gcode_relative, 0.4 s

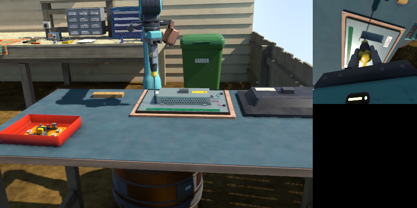R 490 70 1056, -1 0 -100, -90 -43 0, 31. Base. Camera 1706 240 1296, -93 -12 -33, -12 99 -4

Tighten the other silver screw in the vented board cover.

G91 G1 X-1.0 Y-0.9 Z-2.4 A-0.1 B0.0 C-39.1 S0.0
